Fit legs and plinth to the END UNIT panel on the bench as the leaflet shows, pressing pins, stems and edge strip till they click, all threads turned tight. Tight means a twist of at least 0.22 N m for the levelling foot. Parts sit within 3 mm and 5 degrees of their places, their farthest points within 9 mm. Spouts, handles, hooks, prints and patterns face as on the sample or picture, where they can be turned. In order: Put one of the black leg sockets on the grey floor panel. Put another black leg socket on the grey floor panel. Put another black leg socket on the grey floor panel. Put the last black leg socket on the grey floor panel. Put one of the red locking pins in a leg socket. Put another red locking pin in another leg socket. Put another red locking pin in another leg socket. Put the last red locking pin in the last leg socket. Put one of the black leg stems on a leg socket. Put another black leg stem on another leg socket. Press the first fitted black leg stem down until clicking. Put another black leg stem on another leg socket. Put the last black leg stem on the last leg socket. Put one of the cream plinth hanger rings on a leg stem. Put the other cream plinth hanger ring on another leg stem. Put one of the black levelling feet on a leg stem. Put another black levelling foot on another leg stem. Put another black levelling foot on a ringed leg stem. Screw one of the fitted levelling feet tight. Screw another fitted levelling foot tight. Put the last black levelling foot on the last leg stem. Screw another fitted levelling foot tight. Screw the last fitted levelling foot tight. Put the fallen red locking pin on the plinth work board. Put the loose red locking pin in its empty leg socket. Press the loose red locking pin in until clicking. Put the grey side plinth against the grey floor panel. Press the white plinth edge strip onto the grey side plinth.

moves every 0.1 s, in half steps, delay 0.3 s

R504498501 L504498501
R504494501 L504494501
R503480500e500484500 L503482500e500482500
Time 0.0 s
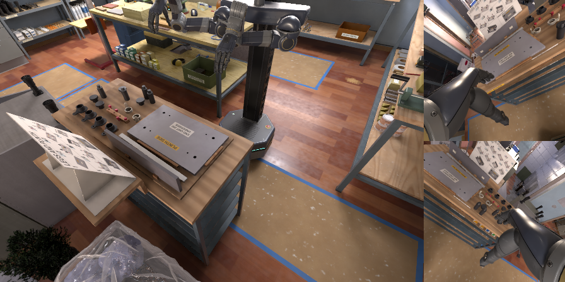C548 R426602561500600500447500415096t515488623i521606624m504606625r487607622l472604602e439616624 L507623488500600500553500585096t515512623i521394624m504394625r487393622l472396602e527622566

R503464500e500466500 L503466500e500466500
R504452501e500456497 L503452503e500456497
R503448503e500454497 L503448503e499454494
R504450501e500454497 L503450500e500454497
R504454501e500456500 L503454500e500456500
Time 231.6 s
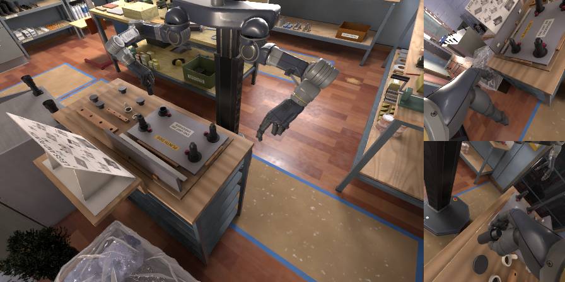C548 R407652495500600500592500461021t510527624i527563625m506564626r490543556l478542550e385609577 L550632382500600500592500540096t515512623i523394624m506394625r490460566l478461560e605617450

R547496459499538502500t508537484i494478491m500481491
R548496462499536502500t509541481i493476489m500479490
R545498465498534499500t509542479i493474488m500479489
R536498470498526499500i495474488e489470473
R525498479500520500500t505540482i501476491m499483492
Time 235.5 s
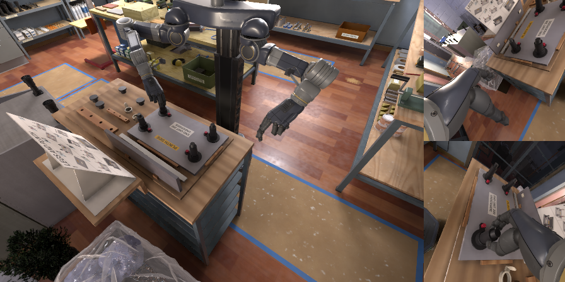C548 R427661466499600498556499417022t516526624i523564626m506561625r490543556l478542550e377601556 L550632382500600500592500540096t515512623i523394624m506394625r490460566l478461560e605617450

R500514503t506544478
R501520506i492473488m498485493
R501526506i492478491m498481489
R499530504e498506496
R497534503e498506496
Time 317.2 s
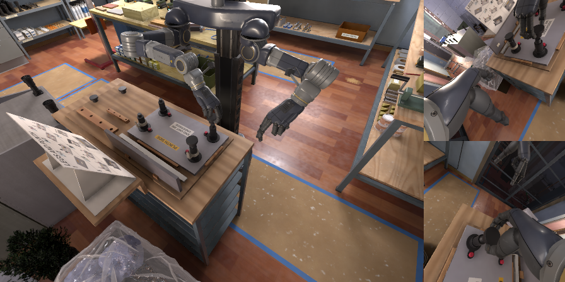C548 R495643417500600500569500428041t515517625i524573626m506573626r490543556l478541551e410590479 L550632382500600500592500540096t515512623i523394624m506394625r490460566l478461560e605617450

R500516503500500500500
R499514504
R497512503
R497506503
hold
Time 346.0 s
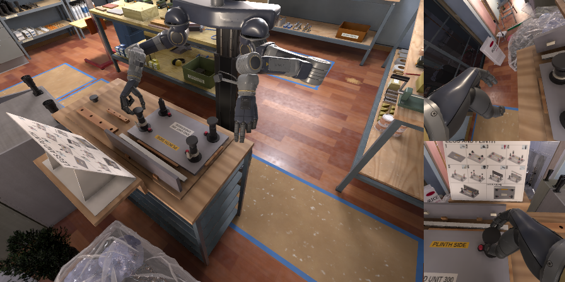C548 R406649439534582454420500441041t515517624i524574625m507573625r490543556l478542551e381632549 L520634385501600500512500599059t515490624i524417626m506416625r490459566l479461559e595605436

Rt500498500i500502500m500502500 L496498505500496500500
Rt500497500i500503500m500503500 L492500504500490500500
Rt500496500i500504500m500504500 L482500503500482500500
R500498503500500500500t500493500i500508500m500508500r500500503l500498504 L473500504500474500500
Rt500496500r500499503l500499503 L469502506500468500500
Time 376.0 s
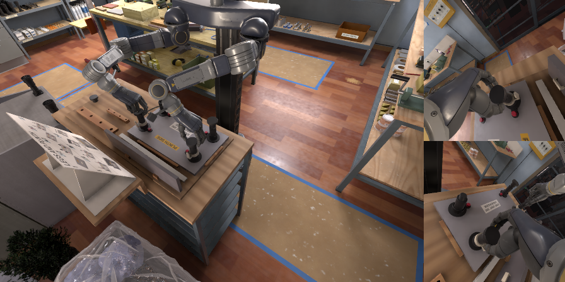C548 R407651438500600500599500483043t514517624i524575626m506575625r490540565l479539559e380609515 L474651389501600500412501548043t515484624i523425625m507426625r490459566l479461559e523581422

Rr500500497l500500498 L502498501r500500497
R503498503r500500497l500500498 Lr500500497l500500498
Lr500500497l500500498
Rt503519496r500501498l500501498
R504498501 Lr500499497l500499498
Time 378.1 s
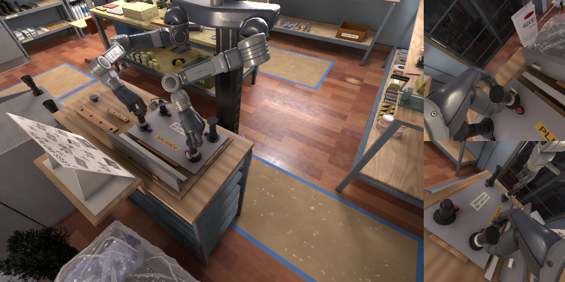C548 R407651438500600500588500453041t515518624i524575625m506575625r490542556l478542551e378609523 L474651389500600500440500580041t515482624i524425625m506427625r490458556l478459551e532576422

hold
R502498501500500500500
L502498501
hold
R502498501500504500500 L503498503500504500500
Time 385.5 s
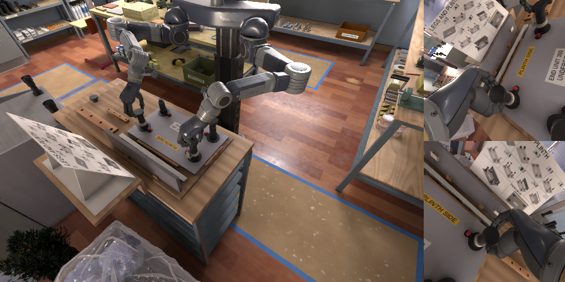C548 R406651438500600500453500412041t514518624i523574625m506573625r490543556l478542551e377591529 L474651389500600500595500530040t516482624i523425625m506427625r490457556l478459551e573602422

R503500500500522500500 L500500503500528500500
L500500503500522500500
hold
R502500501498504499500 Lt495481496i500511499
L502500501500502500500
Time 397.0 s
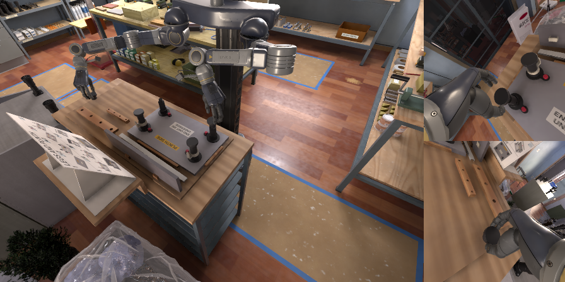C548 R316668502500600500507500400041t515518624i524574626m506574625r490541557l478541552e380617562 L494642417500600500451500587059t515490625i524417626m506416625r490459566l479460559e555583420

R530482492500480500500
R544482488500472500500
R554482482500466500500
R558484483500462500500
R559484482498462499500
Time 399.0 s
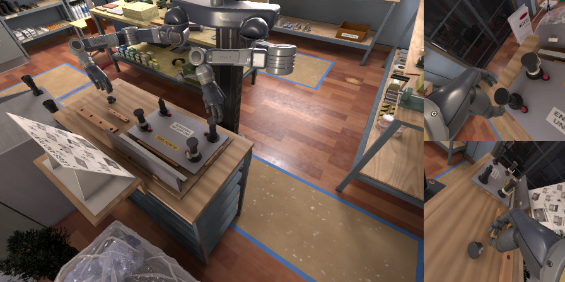C548 R350655491499600500575500434009t515535624i524558625m506559625r490540566l479539560e379612562 L494642417500600500451500587059t515490625i524417626m506416625r490459566l479460559e555583420

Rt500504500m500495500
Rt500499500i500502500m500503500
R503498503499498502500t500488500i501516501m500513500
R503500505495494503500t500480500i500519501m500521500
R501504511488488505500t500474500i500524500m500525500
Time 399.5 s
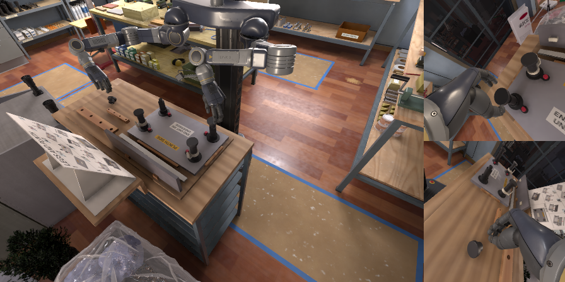C548 R350655491500600500575500434000t515540624i524551626m506552625r490540566l479539560e379612562 L494642417500600500451500587059t515490625i524417626m506416625r490459566l479460559e555583420

R500506516484484507500t500478500i499521499m500521500
R499508520481480507500
R498510522478478508500
R498512522475478508500
R498512522475476511500
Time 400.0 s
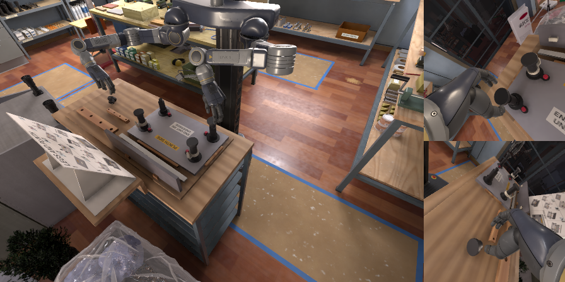C548 R350656493496599490581498442055t515512625i524582626m506582625r490540566l479539560e380614564 L494642417500600500451500587059t515490625i524417626m506416625r490459566l479460559e555583420

R498510522475476511500e508514515
R498510522477476509500
R496512523477476509500
R496512523477476509500
R498514522477476509500
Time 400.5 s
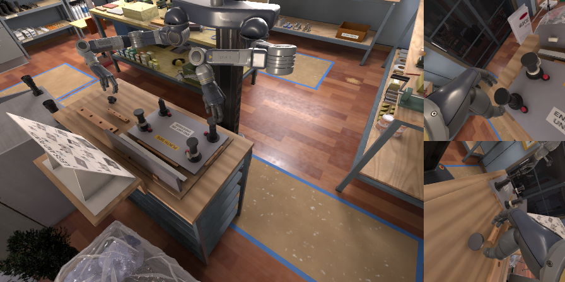C548 R348660498492594466592494462062t515508624i524585625m506585625r490540566l479539560e383620570 L494642417500600500451500587059t515490625i524417626m506416625r490459566l479460559e555583420

R496512520477476509500
R496512520477478509500
R497510519478480508500
R498508514484484507500
R499506510488488505500
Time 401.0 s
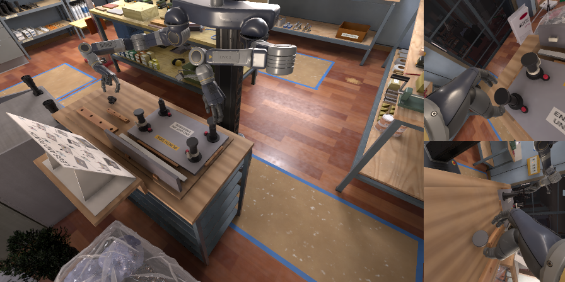C548 R346663503495583444599496486062t515508624i524585625m506585625r490540566l479539560e386625571 L494642417500600500451500587059t515490625i524417626m506416625r490459566l479460559e555583420

R499502507493492502500
R502500504496496502500
R503500503
hold
hold
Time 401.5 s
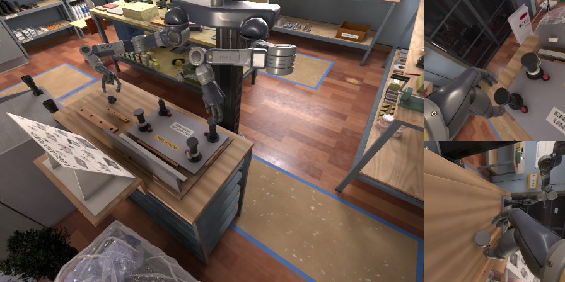C548 R345665506499575433600499498062t515508624i524585625m506585625r490540566l479539560e386628571 L494642417500600500451500587059t515490625i524417626m506416625r490459566l479460559e555583420

R501506496500498500500
R502514488e496498489
R504522483e496502489
R503528481
R503526481
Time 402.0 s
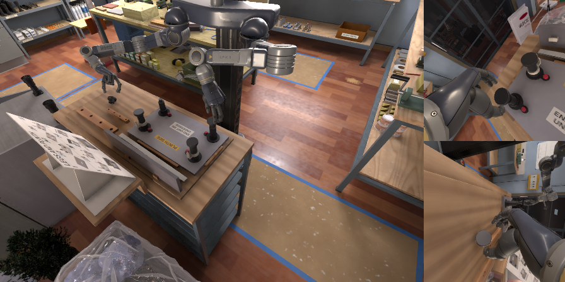C548 R345666505499574433600500499062t515508624i524585625m506585625r490540566l479539560e386628570 L495642417500600500451500587059t515490625i524417626m506416625r490459566l479460559e555583420

R501520483
R502514486
R502510488
R502506494
hold
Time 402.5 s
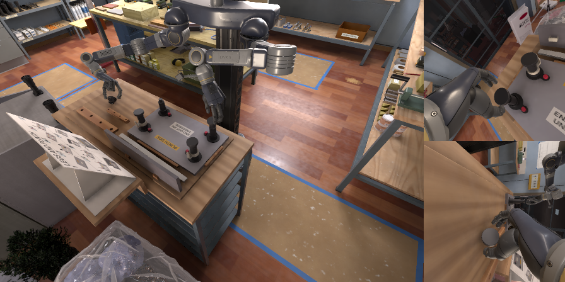C548 R345673500500574433600500499062t515508624i524585625m506585625r490540566l479539560e385630566 L494642417500600500451500587059t515490625i524417626m506416625r490459566l479460559e555583420

hold
Rt500505500i500496500m500496500
Rt500506500i500495500m500495500
Rt500506500i500495500m500495500
Rt500504500i500495500m500495500
Rt500504500i500495500m500495500
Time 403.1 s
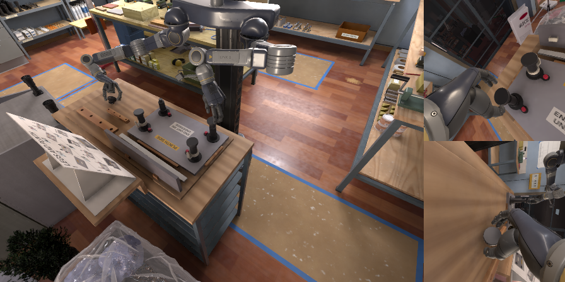C548 R345675499499574433600500499058t515510625i524583625m506583625r490540566l479539560e385631565 L494642417500600500451500587059t515490625i524417626m506416625r490459566l479460559e555583420

Rt500504500i500495500m500495500
Rt500504500i500495500m500495500
Rt500499500i500495500m500500499
Rt500502500i500499500m500499500
Rt500509499i500498499m500497499r500500498l500501499
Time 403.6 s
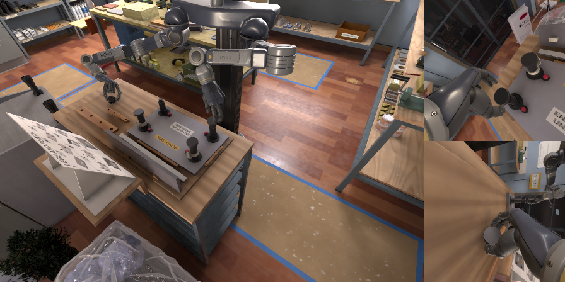C548 R345675499500574433600500499045t515516625i524576626m506576625r490540566l479539560e385631565 L494642417500600500451500587059t515490625i524417626m506416625r490459566l479460559e555583420

Rt501516498i499495499m500493499r500500497l501500497
Rt501515497i499494499m500493498r500500497l501500497
Rt501515497i499492499m500491498r500500497l501500497
Rr500500497l501500497
Rr500500497
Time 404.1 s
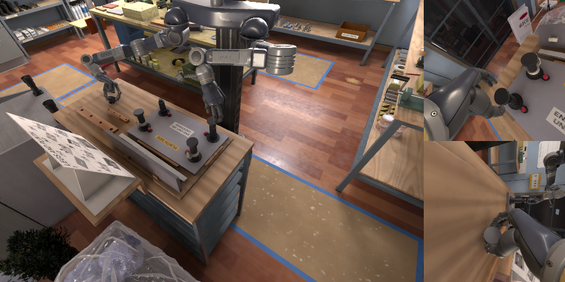C548 R345675499499574433600500499042t515518625i524575625m506575625r490540564l479539558e385631565 L494642417500600500451500587059t515490625i524417626m506416625r490459566l479460559e555583420

Rr500500497l500500498
hold
R504496501m500492498r500501497l500501498
R504488501
R503478500
R503470500r499501499l500501499
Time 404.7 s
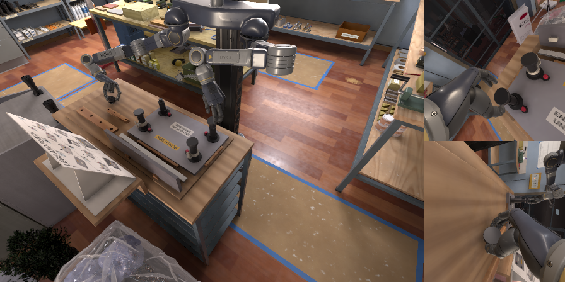C548 R345675499499574433600500499041t515518624i524574625m506575625r490540559l479539554e385631565 L494642417500600500451500587059t515490625i524417626m506416625r490459566l479460559e555583420

R506468499502500501500
R513468497503498503500
R522470492509496502500r500502499l500501499e499486507
R540470484516494503500e498480509
R556470477525492505500e495478506
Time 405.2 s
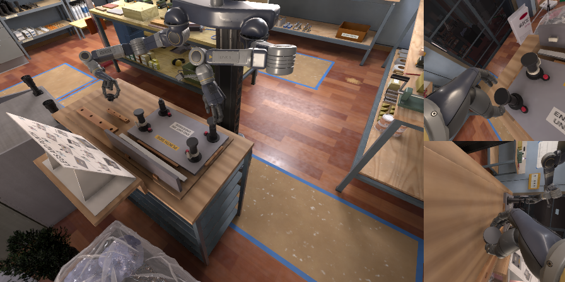C548 R346669499499575434600500499041t515518624i524574625m506575625r490541557l479541552e385629566 L494642417500600500451500587059t515490625i524417626m506416625r490459566l479460559e555583420

R566470471529492506500e493478499
R567470470529490506500e488472490
R567468470529490506500e484462484
R568468471529490506500e480446478
R570470470527490505500e480448471
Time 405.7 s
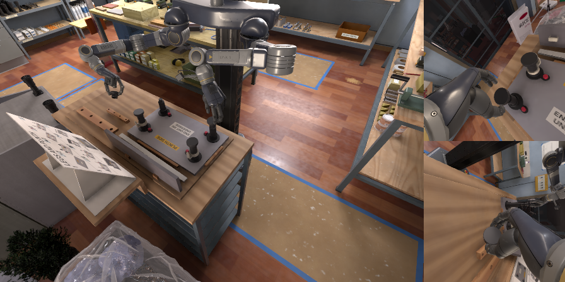C548 R357662494499585448600504505041t515518624i524574625m506575625r490543556l478542551e384624568 L494642417500600500451500587059t515490625i524417626m506416625r490459566l479460559e555583420

R570470470527490505500e481452461
R570470470530490504500e480440446
R570470470530490504500e482438441
R570470470529490506500e487452432
R568472471529490506500e492458425
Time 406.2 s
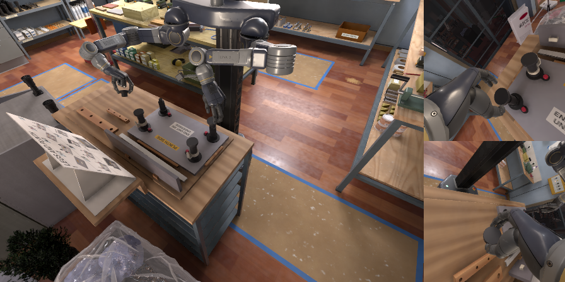C548 R375654487498596473598507516041t515518624i524574625m506575625r490543556l478542551e379611562 L494642417500600500451500587059t515490625i524417626m506416625r490459566l479460559e555583420

R568472471527492505500e497448422
R568472471527492505500e504446417
R570474470529490506500e509460408
R568478471529490506500e513482407
R560484475525492505500e515490419
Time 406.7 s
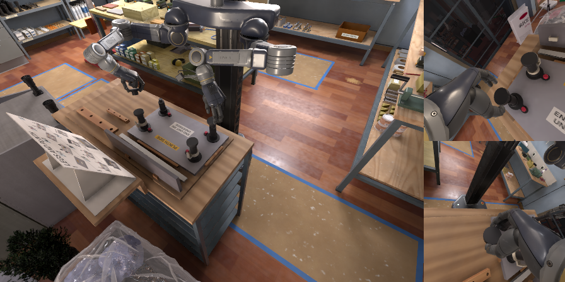C548 R394647479494600501596506527041t515518624i524574625m506575625r490543556l478542551e376596543 L495642417500600500451500587059t515490625i524417626m506416625r490459566l479460559e555583420

R552492478519494503500e517494433
R547496482514496502500e516500440
R545500483513496503500e516504446
R548506483513496503500e519506446
R548508483512496502500e521506447
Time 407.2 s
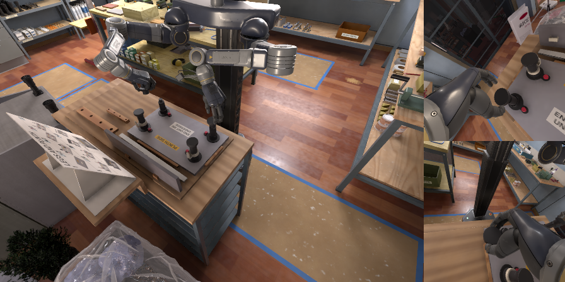C548 R410642472488596525593503536041t515518624i524574625m506575625r490543556l478542551e379589521 L495642417500600500451500587059t515490625i524417626m506416625r490459566l479460559e555583420

R544508482512496502500
R538506485510496501500
R529504490507498501500
R519504495504500501500
R511502499
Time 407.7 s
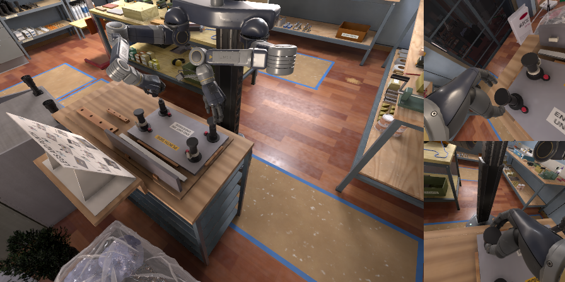C548 R423643468484592536592500539041t515518624i524574625m506575625r490543556l478542551e385591507 L495642417500600500451500587059t515490625i524417626m506416625r490459566l479460559e555583420

R506500499500498500500
hold
R502500501500500500500
hold
hold
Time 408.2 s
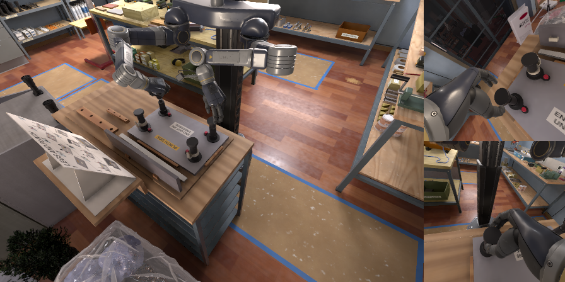C548 R427644466483590540591499541041t515518624i524574625m506575625r490543556l478542551e387592502 L495642417500600500451500587059t515490625i524417626m506416625r490459566l479460559e555583420

hold
hold
R500498503
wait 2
R501506506
R501512506
R502514504502500501500
R502514501
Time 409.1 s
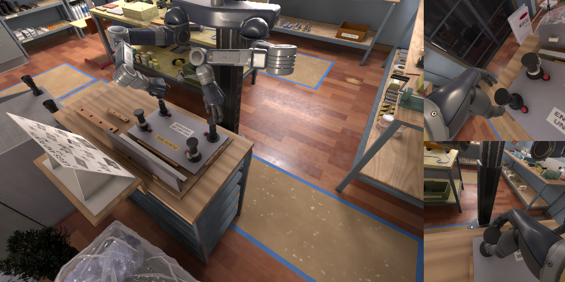C548 R427644466483590540591499541041t515518624i524574625m506575625r490543556l478542551e387592502 L495642417500600500451500587059t515490625i524417626m506416625r490459566l479460559e555583420

R502512501e501502498
R500510503e501500498
hold
hold
R502500501
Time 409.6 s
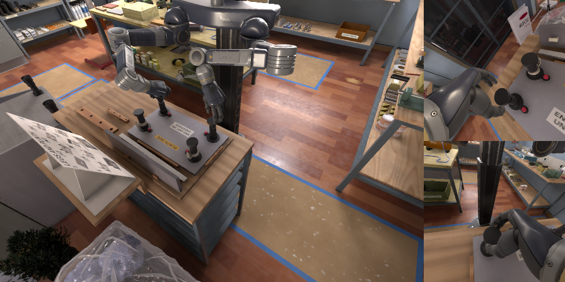C548 R427648466483590541591499541041t515518624i524574625m506575625r490543556l478542551e387594502 L495642417500600500451500587059t515490625i524417626m506416625r490459566l479460559e555583420

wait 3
R500502503
R500502503500502500500
R500502503500516500500
R499502502498530499500
R497502503498536499500e483502530
R497502503500538500500
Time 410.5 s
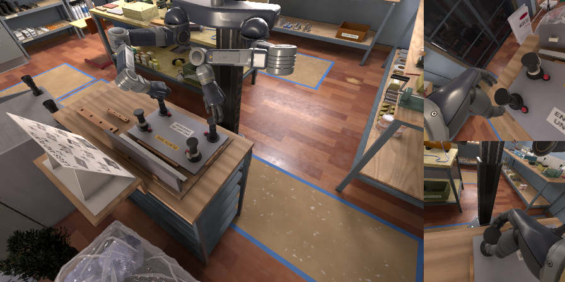C548 R428649466483590541592499539041t515518624i524574625m506574625r490543556l478542551e387594502 L495642417500600500451500587059t515490625i524417626m506416625r490459566l479460559e555583420

R499502502500538500500
R499502502500538500500
R497500503500536500500e485494540
R497500503498536499500
R497500503500538500500
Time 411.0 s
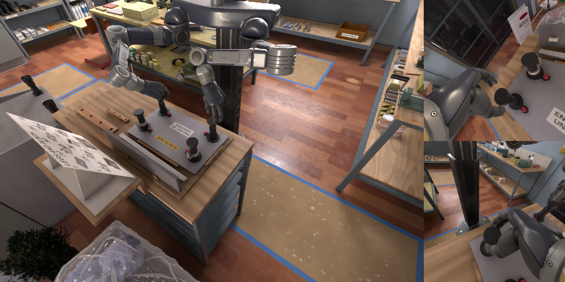C548 R427649466498590544600499506041t516518624i524574625m506574625r490543556l478542551e382595510 L495642417500600500451500587059t515490625i524417626m506416625r490459566l479460559e555583420

R497500503500536500500t501511498i499494499m500494498
R500500503500522500500t500504500i500498500m500498500
Rt500499500i500501500m500501500
Rt500498500i500502500m500502500
Rt500497500i500504500m500503500
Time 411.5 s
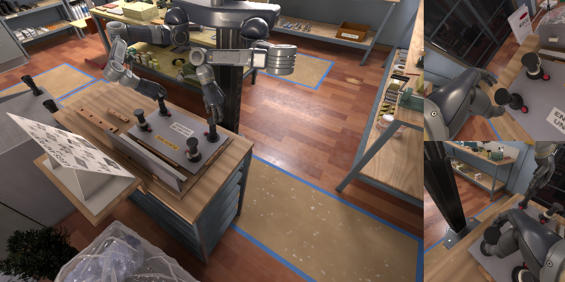C548 R427649466512590542596499474042t515518624i524574625m506575625r490543556l478542551e379594522 L495642417500600500451500587059t515490625i524417626m506416625r490459566l479460559e555583420

R500498503t500496500i500504500m500504500
R500498503t500494500i500508500m500507500r500498504l500498504
Rr500499504l500499503
Rr500498507l501498506
Rt500499500
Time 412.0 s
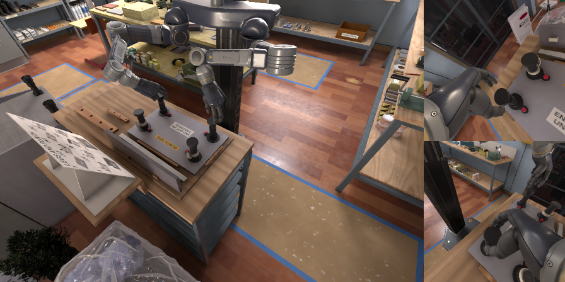C548 R427649466513590542596499473051t515513624i524579626m506579625r490543556l478542551e378594523 L495642417500600500451500587059t515490625i524417626m506416625r490459566l479460559e555583420

Rr500499505l500500503
Rr500500502l500500502
Rr500500502l500500502
hold
hold
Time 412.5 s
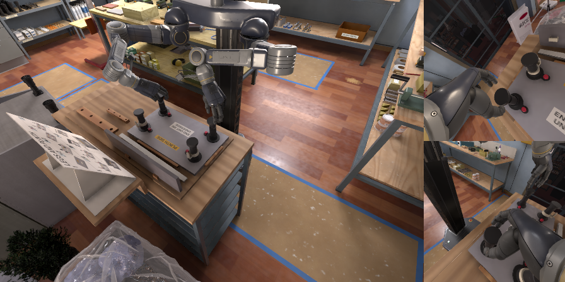C548 R427649466513590542596499473060t515509624i524584626m506584625r490540565l478539558e378594523 L495642417500600500451500587059t515490625i524417626m506416625r490459566l479460559e555583420

hold
R502498501497498500500
R503498503486490501500e500492503
R503496505476482504500
R504496508471478504500
R505496507471478504500
R505496507471478504500
R503498505471478504500
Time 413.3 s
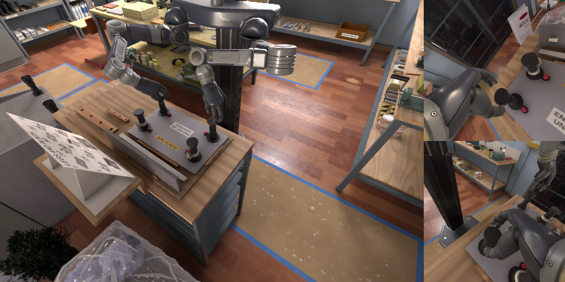C548 R427649466509594534598498480060t515509624i524584626m506584625r490540566l478539559e378593524 L495642417500600500451500587059t515490625i524417626m506416625r490459566l479460559e555583420

R502498507471478504500e496502523
R502498507472474503500 L502500501t500499500
R503498505484452500500e501510480 L503506503t500494500i499503500m500502500r500500499
R502498504496428499500 L503514503t500499500i499501500r500501500
R503500500500418500500e517504418 L503520500t500494500i499503500m500503500r500500499e498502499
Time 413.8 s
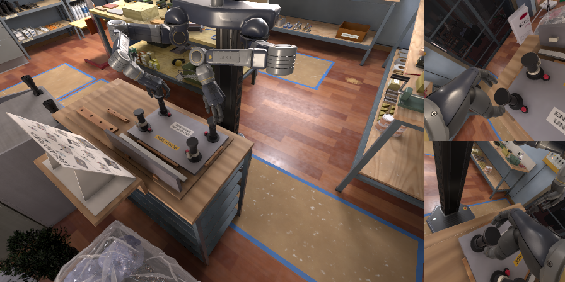C548 R427648466500600507600499502060t515509624i524584626m506584625r490540566l478539559e377594531 L495642417500600500451500587059t515490625i524417626m506416625r490459566l479460559e555583420

R503500500502418501500 L503522500t500502500i500499500m500501500r500500501e497496500
R500498503502416501500e526486425 L503518503i500499500e497498500
R502498504500422500500e530462439 L503514505
R502498501500452500500 L502508504
R502498501e510484485
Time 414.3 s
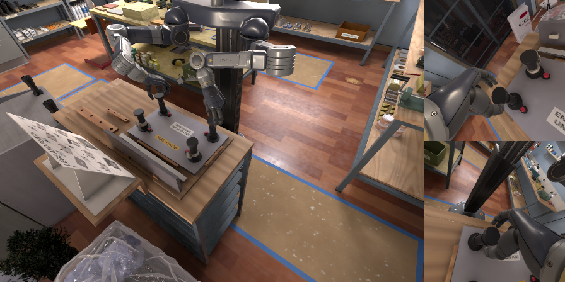C548 R427648466500600500579500561060t515509624i524584626m506584625r490540566l478539559e380596517 L495646417500600500451500587052t515485625i523419626m506418625r490460566l479460559e555583419

hold
hold
R500500503
hold
Re498510499
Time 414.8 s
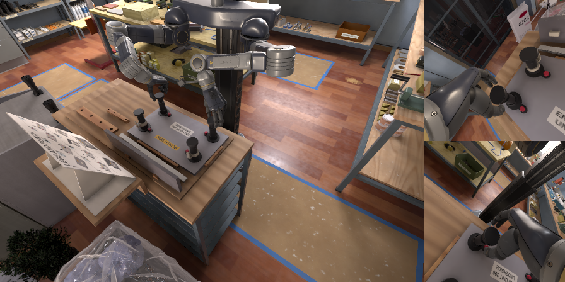C548 R427648467500600500551500586060t515509624i524584626m506584625r490540566l478539559e384589509 L495648417500600500451500587055t515488625i523418626m506418625r490460566l479460559e555584419

Re496526499
Re495540496
R500500503499498502500t500505500i500495500m500495500 Lt500495500i500505500m500505500
R502500501499496502500 L502500501500496500500e496490502
R502498501500496500500t500505500i500495500m500495500 Lt500495500i500505500m500505500e495488503
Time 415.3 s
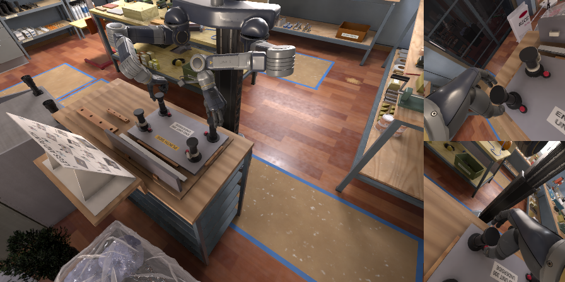C548 R427648467500600500552500586060t515509624i524584626m506584625r490540566l478539559e383592509 L495648417500600500451500587055t515488625i523418626m506418625r490460566l479460559e555584419

R502498501500500500500t500504500i500495500m500495500e504488495 L500498503500500500500t500496500i500505500m500505500
R502498501500504500500t500504500i500495500m500495500e502482501 L500498503500504500500t500496500i500505500m500505500e503512497
Rt500504500i500494500m500495500 Lt500501500i500501500m500505500
R502500501500518500500t500499500i500494500m500498500e498488509 L503500503500518500500t500497500i500502500m500501500
R502500501500560500500t500501500i499499500e485486542 L502500501500556500500t500490498i500504499m500502499r500500498l500500499e556518505
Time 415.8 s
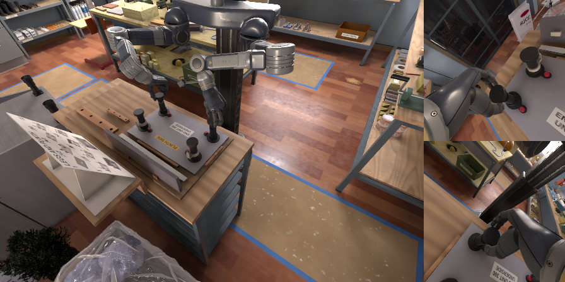C548 R427648467500600500550500587048t515515624i524578626m506577625r490540566l478539559e383594508 L495648417500600500450500587045t515484625i523424626m506425625r490460566l479460559e554582420

R500500503499594502500t501506499i499498499m500497499r500500499 L502500501500586500500t500484497i500507498m500504498r500500497l500500497e593540513
R502500501499606502500t501513498i499496499m500495498r500500497l500500498 L500500503499598502500t500485497m500505498r500500497e614558525
R502498501498606499500t502516498i499493499m500493498l501500497e476508597 L502500501499600502500t500485498i499509499m500507499r500500497l501500498
R502498501498604499500r500500497 L502498501500600500500t501486498m500507499r500500497l501499498
R502500501498602499500t502515498i499492499m500492498r500500497l501501497e489514600 L499498502500596500500r500500497l501499498
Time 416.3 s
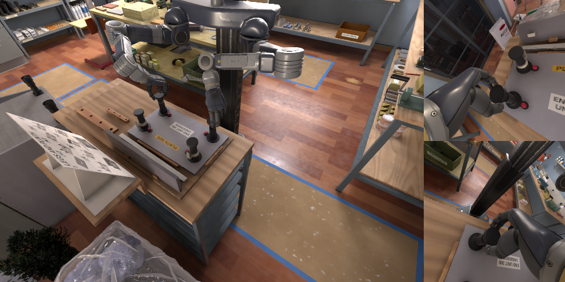C548 R427648467499600500581501559044t515515624i524573626m506574625r490540566l478539559e380590517 L495648417501600501487499599041t515482624i524425625m506427625r490460565l479460558e565588421

R500498500498594499500r500500497 L499500502502588501500r500500497l500500498
R500498500498588499500r500500497l500500498e506490578 L500500500502582501500r500500497l500500498
R500500500500586500500r500500497l500500498e509488567 L500500500502580501500
R500500500500584500500e508494559 L502500501500580500500r500499498l500499498
R502498501498582499500r500501498l500501498e509500542 L500500503500578500500
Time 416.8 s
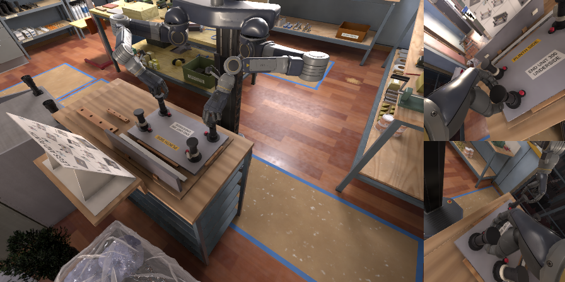C548 R427648466499600500594501467041t515517624i524573626m506574625r490540561l479540555e377591544 L495648417501600500570499572041t516482624i524425626m506427625r490460560l479460554e592599434

R502498501498578499500e507500526 L500500503500574500500e485530487
R500500500500574500500e499504507 L500500503500570500500r499499499l500499499
R499500502500574500500r499501499l500501499e499500486 L500500503500568500500
R500500503500576500500e491516467 L500500503500570500500
R500500500500576500500e483540442 L502500501498572499500r500499499
